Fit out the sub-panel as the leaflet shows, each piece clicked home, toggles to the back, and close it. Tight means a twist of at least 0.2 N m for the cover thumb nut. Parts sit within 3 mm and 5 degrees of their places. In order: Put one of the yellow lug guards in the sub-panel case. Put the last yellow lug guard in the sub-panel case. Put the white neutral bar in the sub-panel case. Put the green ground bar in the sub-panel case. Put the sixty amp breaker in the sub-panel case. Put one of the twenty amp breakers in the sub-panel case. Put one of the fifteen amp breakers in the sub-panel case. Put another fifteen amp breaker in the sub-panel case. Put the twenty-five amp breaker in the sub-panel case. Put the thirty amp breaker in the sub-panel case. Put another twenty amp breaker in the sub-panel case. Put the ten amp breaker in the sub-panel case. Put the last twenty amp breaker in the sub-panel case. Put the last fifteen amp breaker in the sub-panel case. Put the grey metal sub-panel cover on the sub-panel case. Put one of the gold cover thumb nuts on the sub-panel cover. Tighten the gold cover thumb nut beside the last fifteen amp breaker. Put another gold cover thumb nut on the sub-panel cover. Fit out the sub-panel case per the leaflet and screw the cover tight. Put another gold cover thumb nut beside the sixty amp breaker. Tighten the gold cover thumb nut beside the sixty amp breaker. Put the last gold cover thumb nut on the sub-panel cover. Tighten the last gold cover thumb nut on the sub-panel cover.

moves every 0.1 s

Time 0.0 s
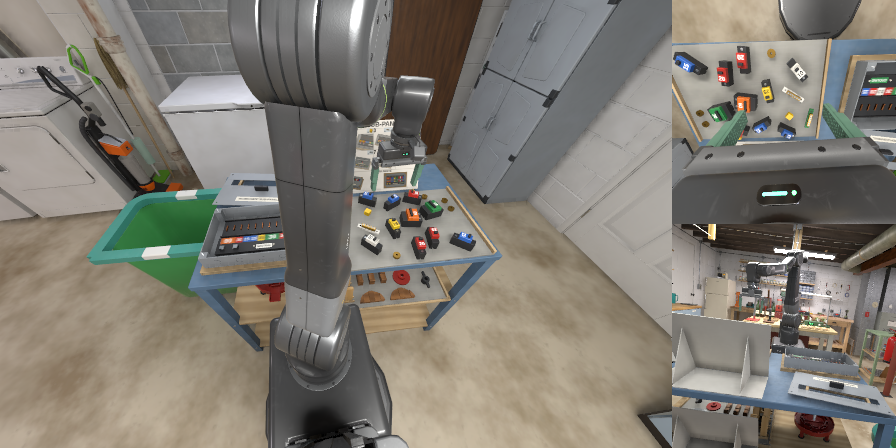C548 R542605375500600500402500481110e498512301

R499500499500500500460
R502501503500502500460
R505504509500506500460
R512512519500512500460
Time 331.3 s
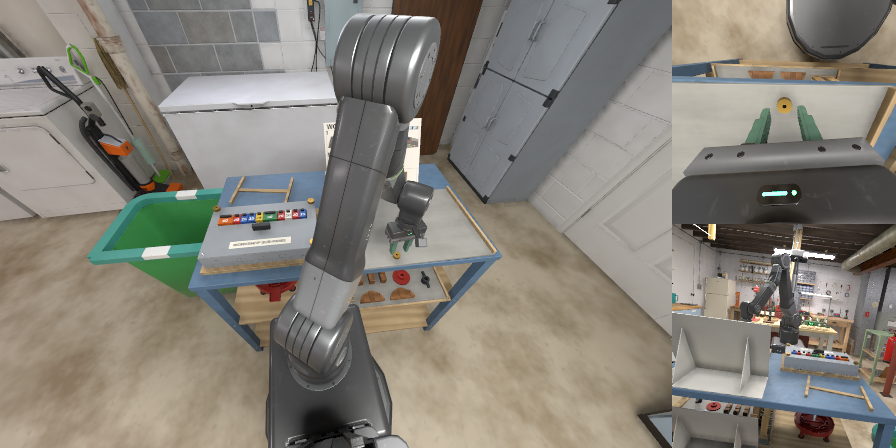C548 R554659357500600500403500476038e516523324

hold
hold
hold
R499506499500497500500
R500513498500494500500
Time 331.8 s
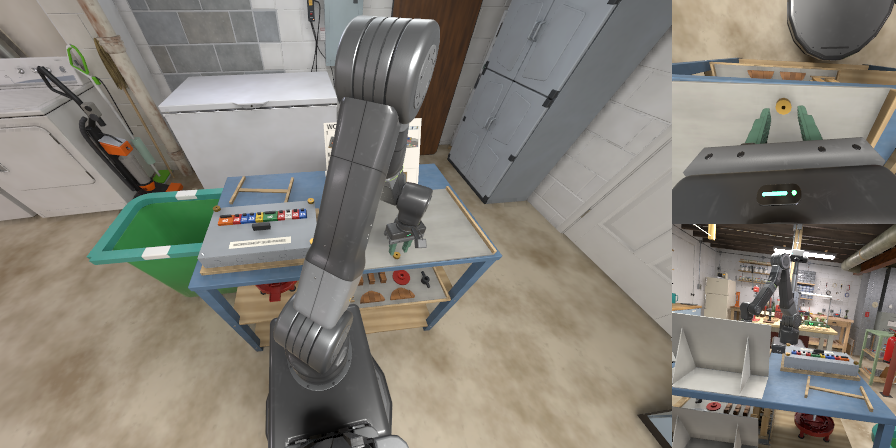C548 R554661357500600500404500473038e516523325

R500517499
R499517499
R499510499
hold
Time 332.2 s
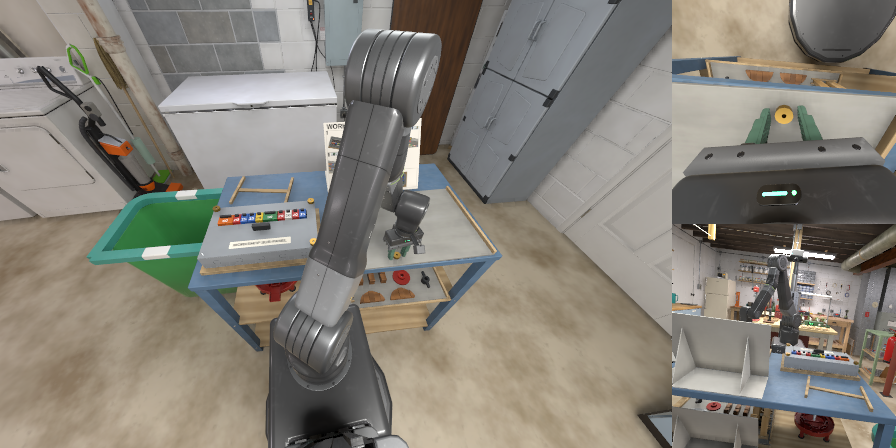C548 R554667357500600500404500471038e519527330

R499499499
R499499499500500500462
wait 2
R499500500
hold
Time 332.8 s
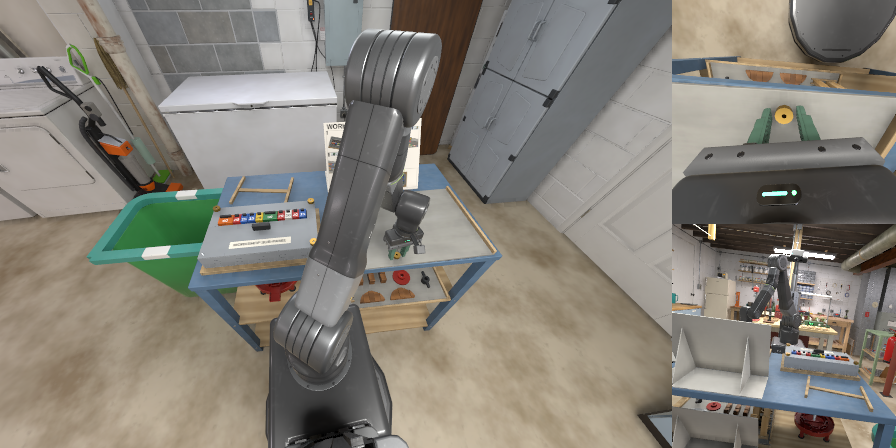C548 R554667357500600500404500471025e520526330

hold
hold
hold
R499493499
R499484499
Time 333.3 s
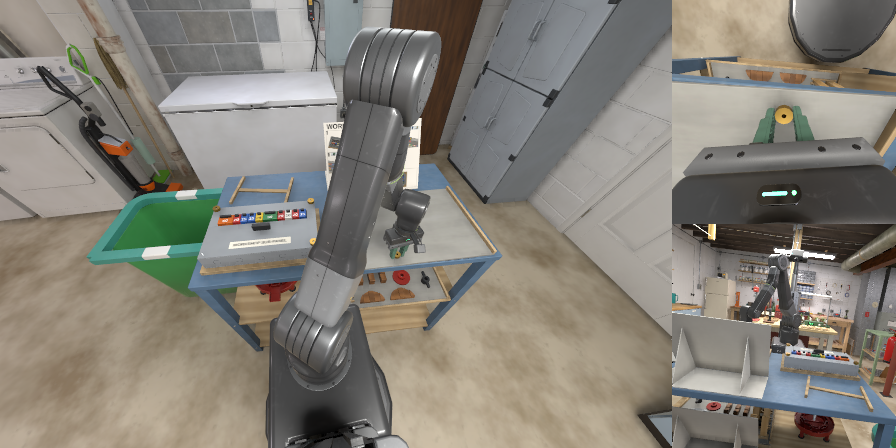C548 R554665357500600500404500471025e519526329

R499472499
R499462499
R499456499
R499456500
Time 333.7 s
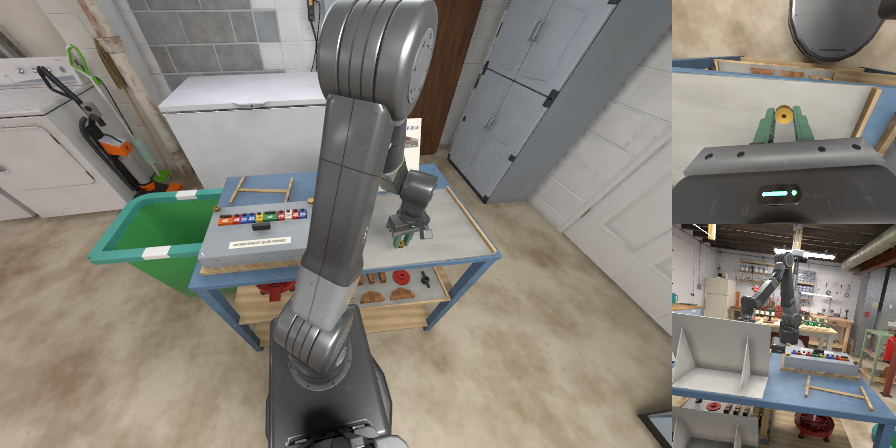C548 R554648357500600500404500471025e512519318

R497461500500498500500
R493469499500495500500
R482482498500488500500
R469493498500480500500
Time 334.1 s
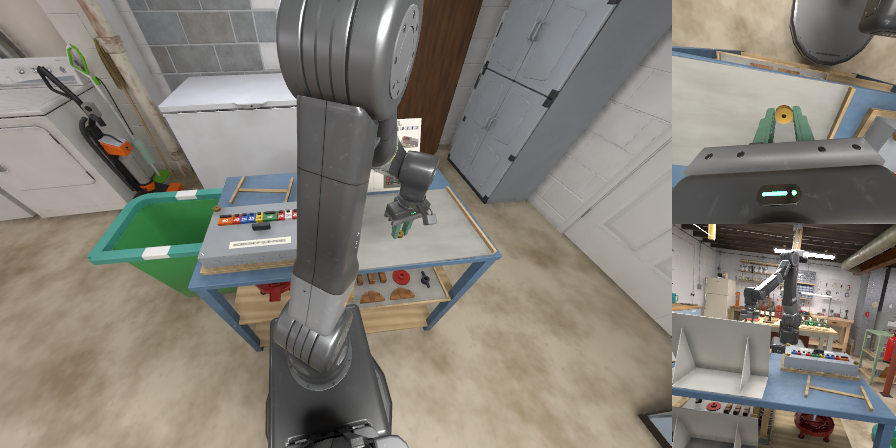C548 R548637356500600500409500458025e505514307

R454498498500470500500
R443499497500462501500
R438499495500459501500
R437500495500457501500
